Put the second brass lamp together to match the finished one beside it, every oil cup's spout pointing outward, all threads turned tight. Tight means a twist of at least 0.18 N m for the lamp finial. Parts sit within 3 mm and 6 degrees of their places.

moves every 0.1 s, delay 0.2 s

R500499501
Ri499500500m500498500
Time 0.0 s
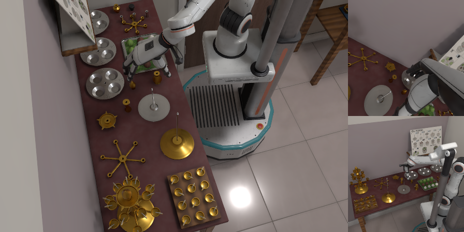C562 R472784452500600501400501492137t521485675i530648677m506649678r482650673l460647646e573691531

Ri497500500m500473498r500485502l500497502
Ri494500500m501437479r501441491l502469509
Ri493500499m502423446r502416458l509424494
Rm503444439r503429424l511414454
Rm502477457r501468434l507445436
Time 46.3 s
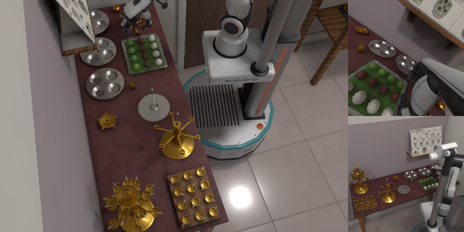C562 R451820547498600494405496470028t523533655i523601657m509562605r486557593l470555585e557692531

R489517545
R491516537503500501500
R494515524
R497513515
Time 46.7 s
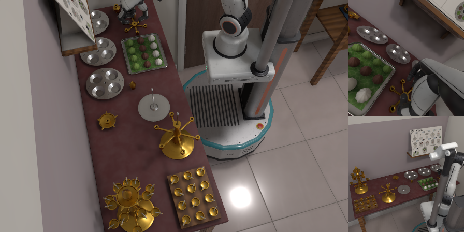C562 R445828569498600497405497469028t523533655i523601657m509562605r486557593l470555585e543696543

R499508507
hold
R500499499
R500499499501500500500
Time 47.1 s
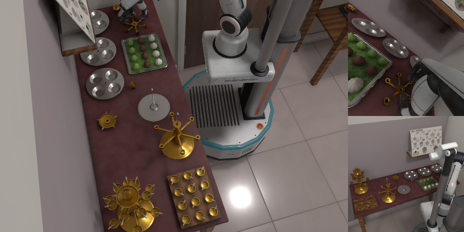C562 R444833575497600498405497469028t523533655i523601657m509562605r486557593l470555585e537699548

hold
R501500499
R502504497
R503508496501500501500
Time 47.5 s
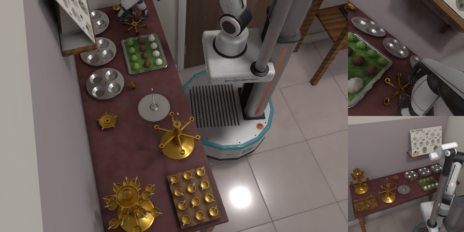C562 R444833575497600499405497469028t523533655i523601657m509562605r486557593l470555585e537699548

R503511497
R502511499500500500500
R501507500
hold
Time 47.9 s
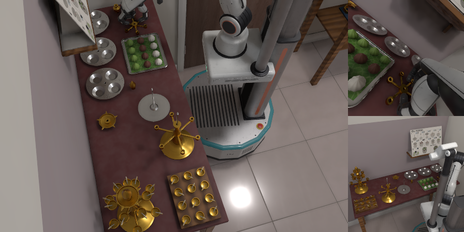C562 R444837573497600500405497469028t523533655i523601657m509562605r486557593l470555585e536700548

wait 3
R500499499
R500499498
hold
hold
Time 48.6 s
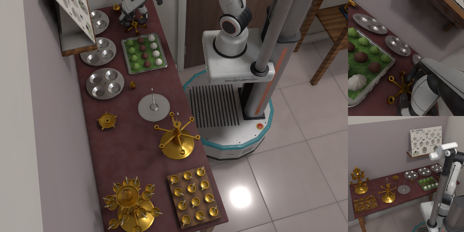C562 R444838573497600499405497469028t523533655i523601657m509562605r486557593l470555585e535700549

R501499500
hold
R501500500
R501503500
R500505500
R500505499
R501505499
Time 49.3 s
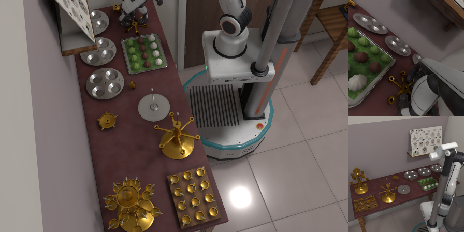C562 R444839573497600499405497469028t523533655i523601657m509562605r486557593l470555585e535700549

R501505500
R501505500
R501499500r500500501
hold
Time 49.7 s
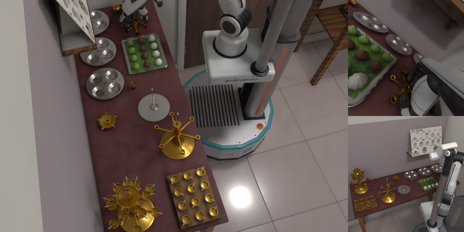C562 R444841573497600500405497469028t524533654i524600657m509562605r486557593l470555585e534701550

hold
hold
hold
hold
R500501500r499501501
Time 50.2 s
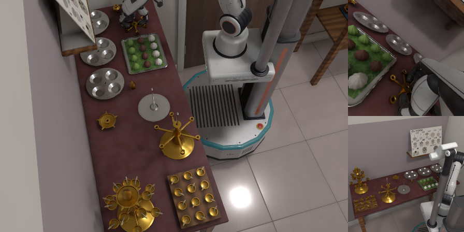C562 R444841573497600500405497469028t523533654i523601657m509562605r486557593l470555585e534701550

R500502500t500505500i500497500
R501502500t501507500i501495500r500500501
Ri501495500
Rt500501500i500495500
Rt500497500i500495500
Ri500495500
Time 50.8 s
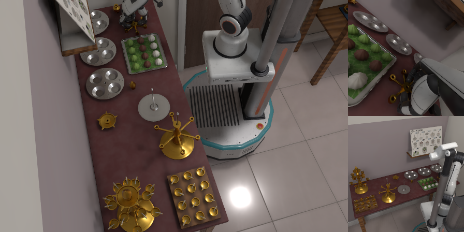C562 R444841573497600500405497469020t524538654i524596657m509562605r486557593l470555585e534701550

Ri501495500
Ri501495500
Rt500502501i500499500
Rt501508499i501496498m500500499r500500499l500500498
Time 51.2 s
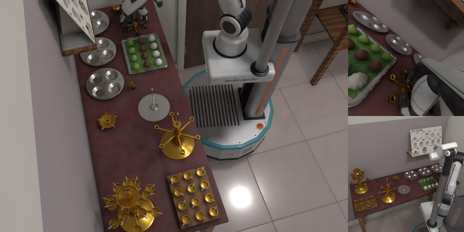C562 R444841573497600500405497469020t524535654i525590657m509562605r486557593l470555585e534701550

Rt501513497i501491496m500499495r500500496l501500496
Rt501516495i502487494
Rm500500495r500500496l501501496
Rt502515495i502486494m500500495r500500496l501501496
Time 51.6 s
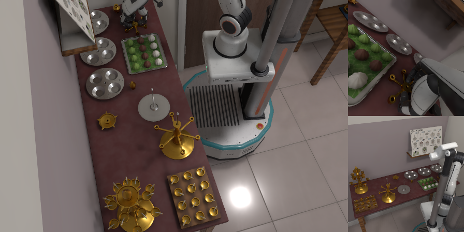C562 R445841573497600500405497469015t523539654i525589656m509561601r486557590l470556581e534701550

Ri503486494r500500496
Rt503515495i503485494m500500496r500501496l500501497
Rm500500496r499501496l500501497
hold
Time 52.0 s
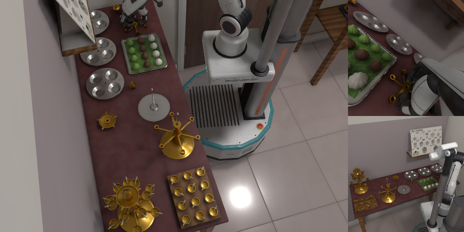C562 R445841573497600500405497469015t523540654i525589656m509561596r486557586l470557578e534701550

R500500499500498501500t502516495m500501496r499501497l500501497
R500498499500495501500
R500493499499492500500
R500489500499489500500i502485493m500502498r500502498l500501499
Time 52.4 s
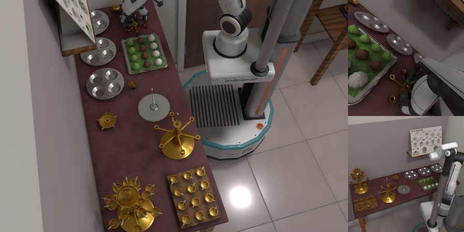C562 R444841573497600500406497466015t524540655i525589657m509562591r486558581l469558574e533701550

R500483500500488500500
R501477499500490500500
R502469494500494500500t502516493r500502499
R504464486500497500500
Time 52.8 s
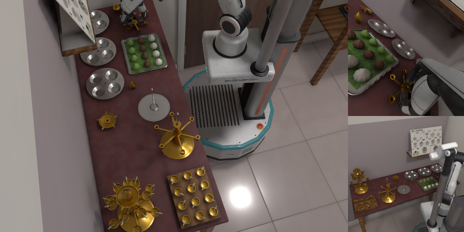C562 R444836573497600500412497453016t524540656i525588657m509564589r486560580l469559573e534701551

R506463471500500499500
R508464459500503498500
R509465451500504498500
R509466449500505499500
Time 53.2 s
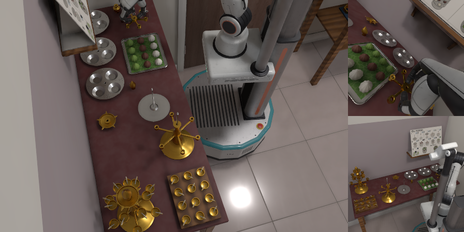C562 R446821564497600500413497450016t524540655i525588657m509564589r486561579l469559573e542696543

R510469448500505499500
R510470448500505499500
R510471447499505500500
R510472447499505500500
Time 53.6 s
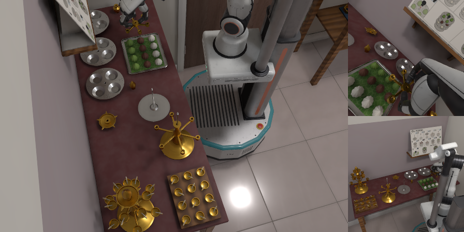C562 R450808542499600501410500457016t524540655i525588657m509564589r486561579l469559573e560691530

R511473446499504500500
R510474446498504500500
R510476448498505500500
R510476448498505500500
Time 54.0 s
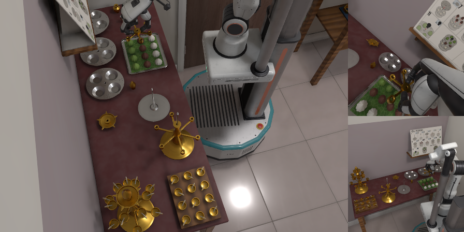C562 R455796519498600502407499464016t524540655i525588657m509564589r486561579l469559573e578692525

R511477449498505500500
R512479450498505500500
R514480449498506500500
R516481449498506500500
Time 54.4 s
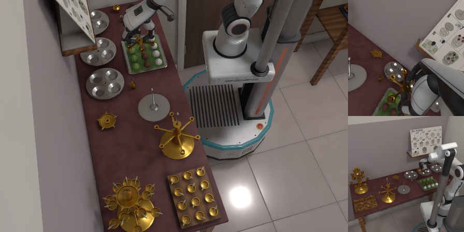C562 R460785494498600501404498472016t524540655i525588657m509564589r486561579l469559573e589694532

R517482448499506500500
R519483447499507499500
R521484447499508498500
R523485447499508498500
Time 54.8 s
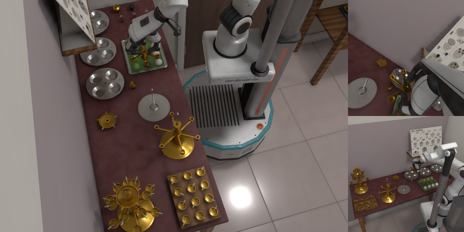C562 R467779474497600501402497481016t524540655i525588657m509564589r486561579l469559573e587694537

R524486448499508498500
R525487448499508498500
R525489448499509498500
R525489448499509497500
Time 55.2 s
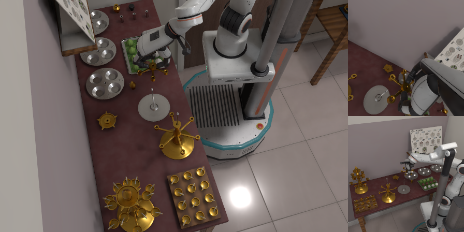C562 R478772451498600501400498494016t524540655i525588657m509564589r486561579l469559573e577692538

R525489447500509497500
R524489447500508498500
R523491448499508498500
R522491450499509498500t501517493
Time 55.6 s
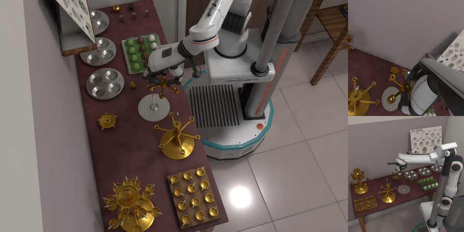C562 R490766424498600502400498509016t524540655i525588657m509564589r486561579l469559573e565691520

R519493456499508499500
R516497462499506499500
R511502472499504499500
R507507482500503499500
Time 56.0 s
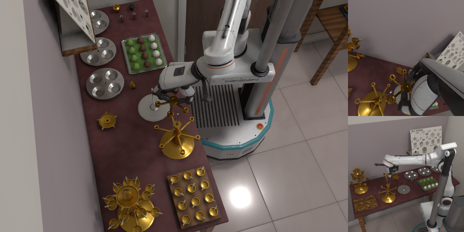C562 R499763404498600501402498521016t524540655i525588657m509564589r486561579l469559573e561695502

R504506491
R501503497499500499500
R500499501
hold
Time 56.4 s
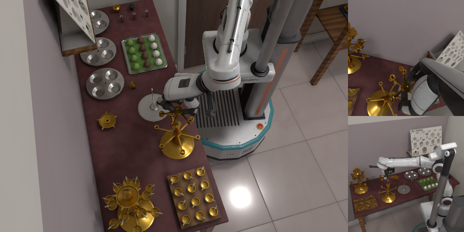C562 R501766399499600502403498524016t524540655i525588657m509564589r486561579l469559573e560697496

hold
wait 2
R500499502
hold
R500498502
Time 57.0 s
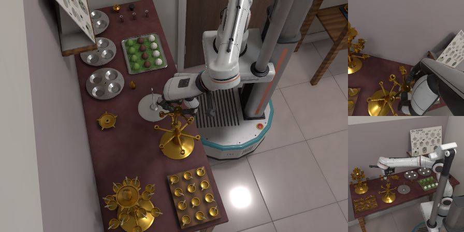C562 R501766399499600501403499524016t524540655i525588657m509564589r486561579l469559573e560697496

R500498502
hold
hold
R500501502501499499500
R499503503502499499500
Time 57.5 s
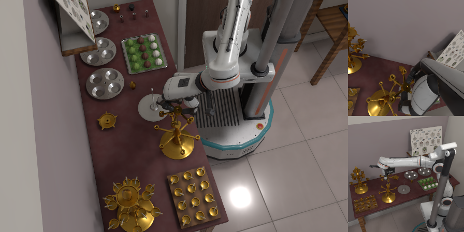C562 R501766399499600501403499524016t524540655i525588657m509564589r486561579l469559573e560696496

R499504503502499499500
R500503502
R500503501
R500503501
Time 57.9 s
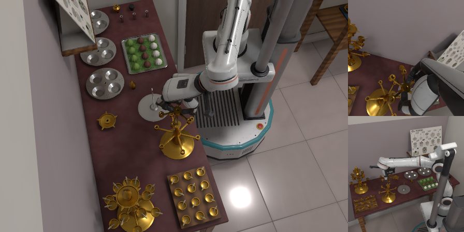C562 R501768400501600503403500523016t524540655i525588657m509564589r486561579l469559573e560697496

R500504501
R501504501
R500505501
R500503501
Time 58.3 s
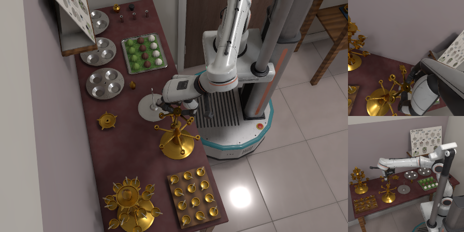C562 R501770400501600503403500523016t524540655i525588657m509564589r486561579l469559573e560697496

R500501502
hold
hold
R501507501497500501500
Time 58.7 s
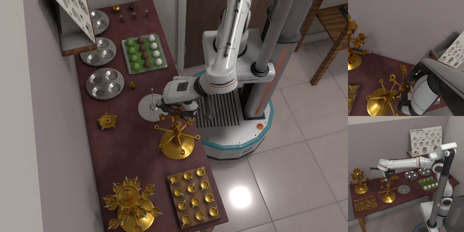C562 R501772400501600503403500523016t524540655i525588657m509564589r486561579l469559573e560697495

R501517501494500502500
R501525502491500502500
R500528502490500502500
R500528502
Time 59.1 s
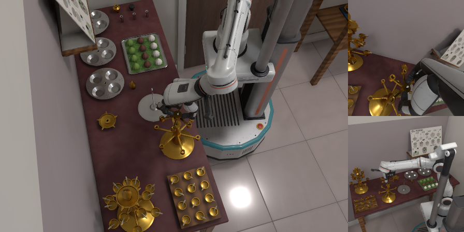C562 R501777400499600498403500523016t524540655i525588657m509564589r486561579l469559573e560696497

R500526501498500501500t501517492i503486494
R500522501
R500514501
R500506501
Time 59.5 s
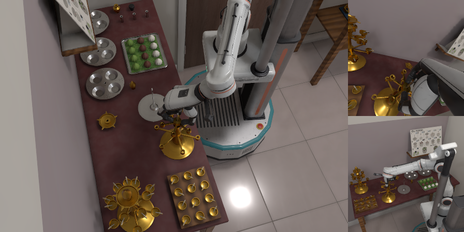C562 R501790399497600491403500523016t524540655i525588657m509564589r486561579l469559573e561695499

hold
hold
R500499501
hold
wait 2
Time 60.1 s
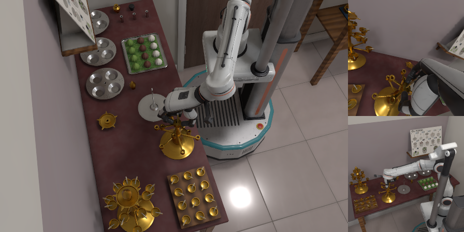C562 R501792399497600490403499523016t523540655i526588657m509564589r486561579l469559573e561696499

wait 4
Rt501512495i501490496
R500500501t500504499i500497499
R500501501t500499500i500501500
Rt500498500
Rt500498500i500502500
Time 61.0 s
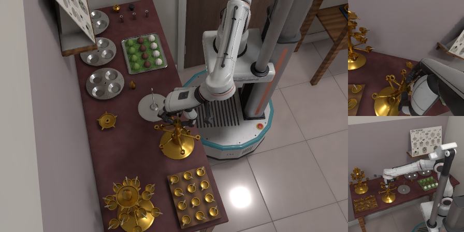C562 R501792399497599490403499523016t523540655i525589657m509564589r486561579l469559573e561696499

Rt500497500i500502500
Rt499494500i499508500m500499503r500499502l500499502
Rt500494500m500498509r500498506l501497504
Rt500497499i499505499m500497511r500495507l502496506
Rt501502499m500498510r500498508l501498507
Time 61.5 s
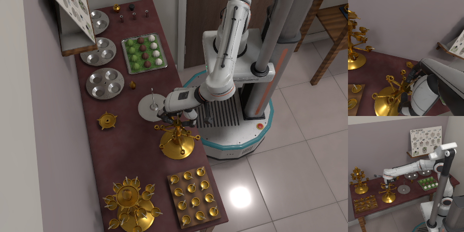C562 R501792399497600490403500523022t523536655i525593657m509564589r486561580l469559573e561696498

Rm499500507
Rm499501505r500501505l500501504
R500498501r500500503l501500503
R500495501r500500503
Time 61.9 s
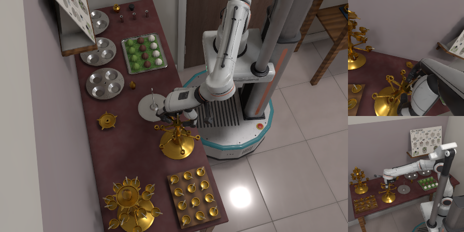C562 R501792399497599490403500523024t523534654i524598656m509561602r486557589l469556581e561696498

R500491502r500499502l500500502
R502486507l500500501
R503482514
R502484527500501500500
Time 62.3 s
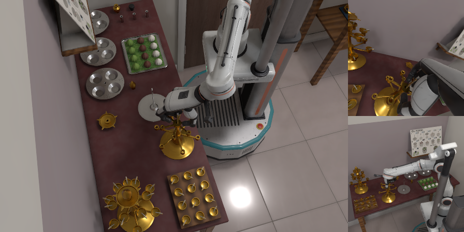C562 R501790400497599490403499523024t524535654i524598656m508562605r486557593l470556584e561695500

R499490539499503501500t500497500i499502500
R491497549499507501500
R484502554499510502500
R479506555499512502500i500501500
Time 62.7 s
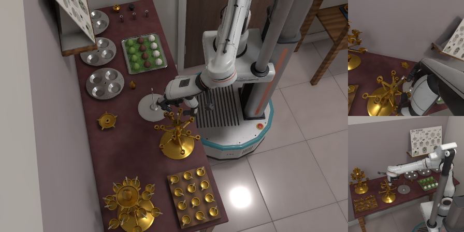C562 R501785410496599489403499525025t524535654i524598656m508562605r486557593l470556584e563693510

R477507556499513503500
R476508556500514503500
R477509555500514503500
R477510555500514504500
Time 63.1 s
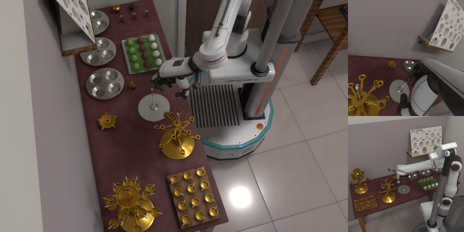C562 R492787434492599487408498540028t524532654i523600656m508562605r486557593l470556584e567691524

R476511555500514504500
R476512555500514503500
R476512555501514503500
R476512554501514504500
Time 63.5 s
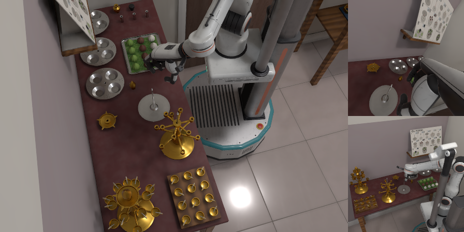C562 R482791457485598487418495558028t524532654i523600656m508562605r486557593l470556584e571691532

R476513554501514504500
R476513555501514504500
R476512555501514505500
R477512554501514505500
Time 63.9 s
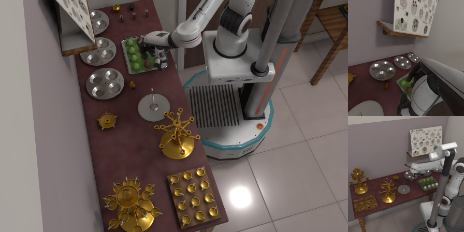C562 R471797480480597489431493572028t524532654i523600656m508562605r486557593l470556584e574692533

R477513555502515504500
R477513555502515504500
R477513555502514504500
R478512555502514504500
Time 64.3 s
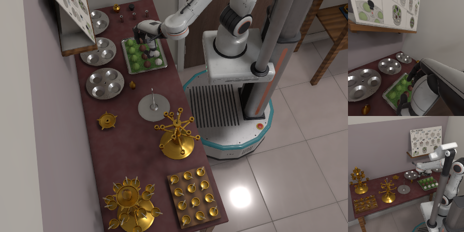C562 R459803507473596495450491586028t524532654i523600656m508562605r486557593l470556584e572691529

R477512554503514505500
R477512554503514505500
R478512555503514504500
R478511555503514504500
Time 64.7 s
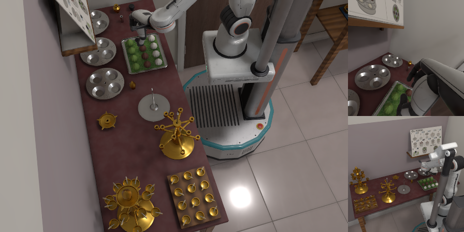C562 R450808527468595500466488593028t524532654i523600656m508562605r486557593l470556584e565691525

R478512555503514504500
R477513555503514504500
R477513554503514504500
R477512554504514504500
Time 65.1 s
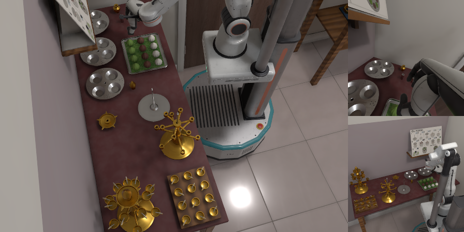C562 R439813551465593508485486598028t524532654i523600656m508562605r486557593l470556584e550693524

R478512553504513503500
R478513552503513503500
R479513550503512503500
R482512543504510503500
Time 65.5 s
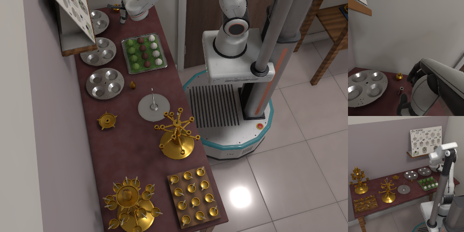C562 R428819577464591519507482598028t524532654i523600656m508562605r486557593l470556584e528700529

R486511535503508502500
R490510526502506502500
R494508519502504502500
R497505509
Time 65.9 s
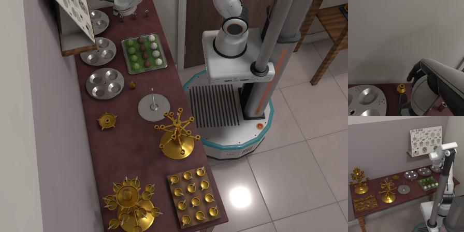C562 R421824593465590526520480596028t524532654i523600656m508562605r486557593l470556584e518706533

hold
hold
R501499500
hold
